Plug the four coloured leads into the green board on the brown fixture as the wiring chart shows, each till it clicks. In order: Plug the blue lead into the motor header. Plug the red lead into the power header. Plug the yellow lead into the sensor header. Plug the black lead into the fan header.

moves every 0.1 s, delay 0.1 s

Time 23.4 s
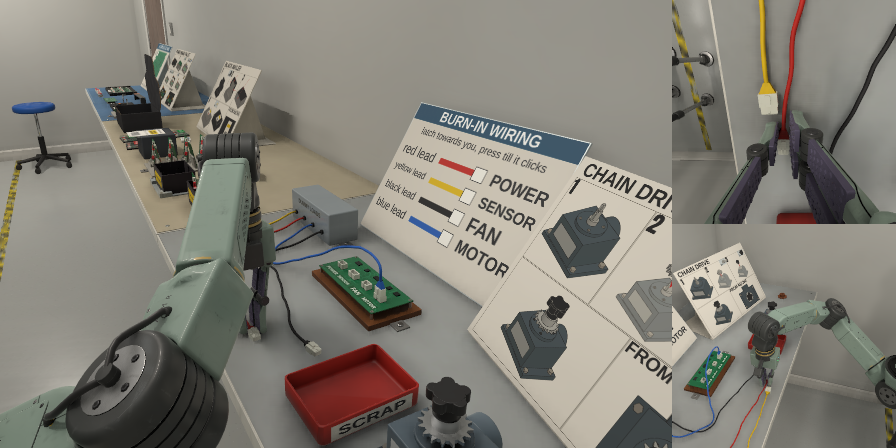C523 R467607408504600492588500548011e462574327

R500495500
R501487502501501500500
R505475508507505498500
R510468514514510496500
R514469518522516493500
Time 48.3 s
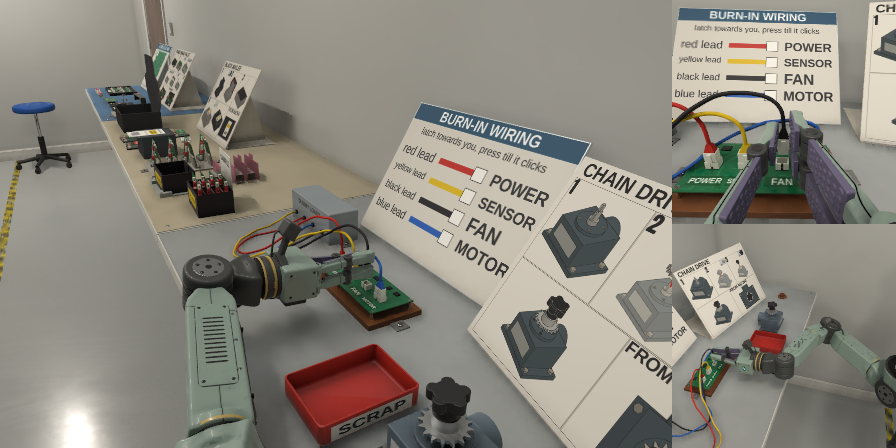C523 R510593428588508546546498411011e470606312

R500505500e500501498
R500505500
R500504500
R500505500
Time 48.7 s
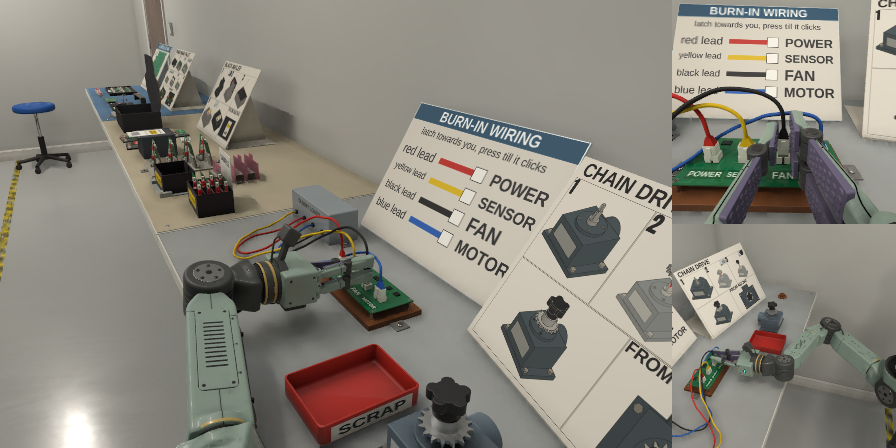C523 R510596428588508546546498411011e470607312

R500506500500500501500
R501507501
R501509501499500502500
R501510501498500503500
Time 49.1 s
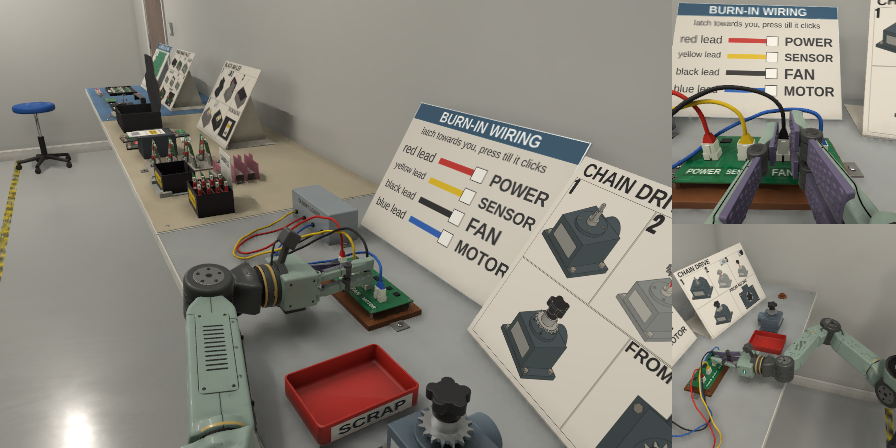C523 R510597428588507546546498411011e470608312

R501511501
R501511501498500503500
R501511501499500502500e500497498
R500508500500500500500e499493496
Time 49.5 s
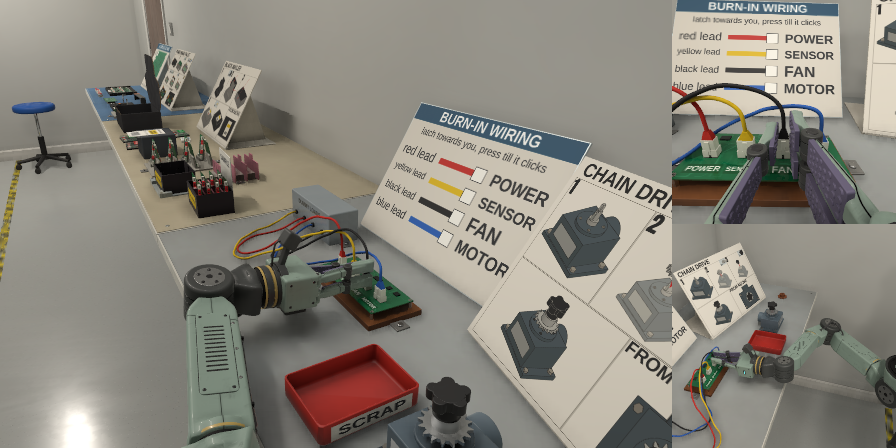C523 R510598428588509546546498411011e470608312

R500505500500500500500e498489497
R500503500500500500500e498490499
R500500501
R500499501
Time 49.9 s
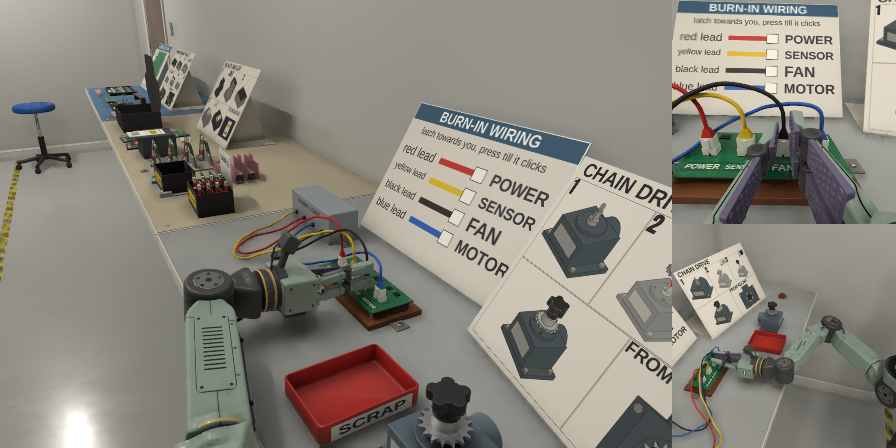C523 R509598428589507546546498411011e470604311

R500498500
hold
hold
R500498500501500499512
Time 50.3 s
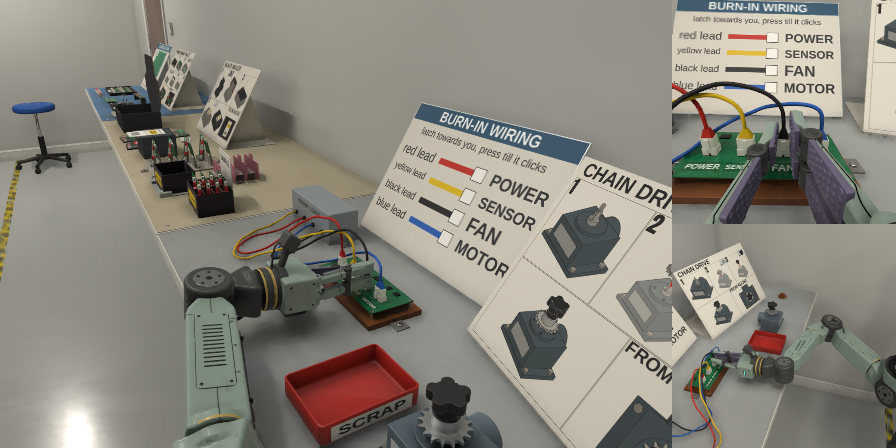C523 R510598428588508546546498411011e470603311

hold
hold
hold
hold
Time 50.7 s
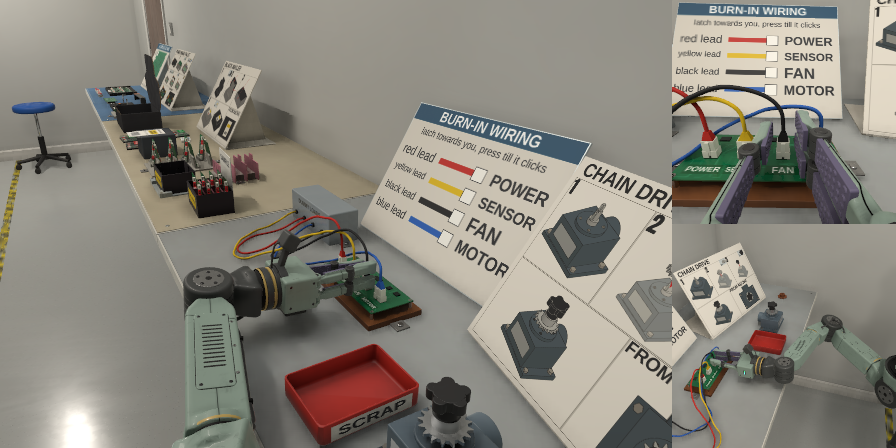C523 R510597428589507546546498411023e470604311

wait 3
R496499498
R491498495
R480494489499500501500
R471491484498500502500
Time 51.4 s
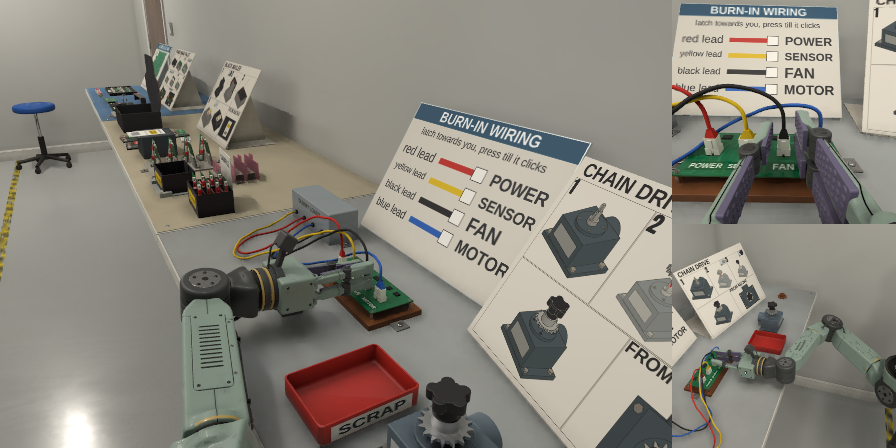C523 R508597427588507546546498411023e470603310

R469489483495500508500e495481493
R471489484492500516500
R476489487489500521500
R480491489487500523540
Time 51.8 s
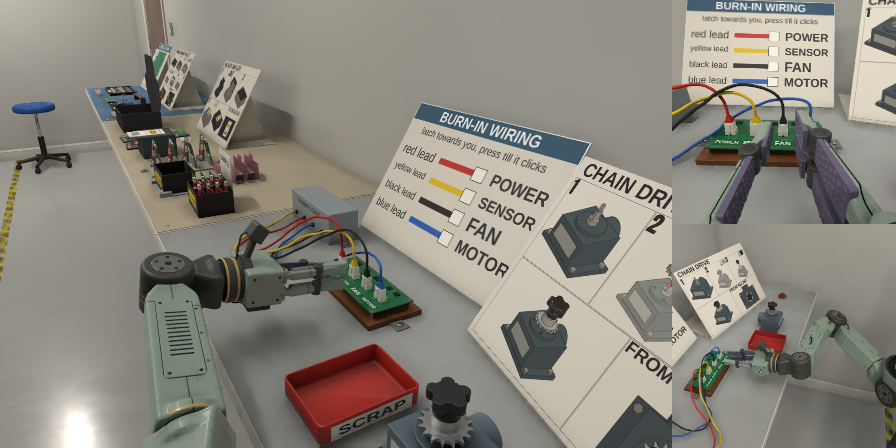C523 R496593421587520546547498412023e468597307

R482491491486500524540
R484491492487500525540
R487491493487500525540
R490491495487500524535
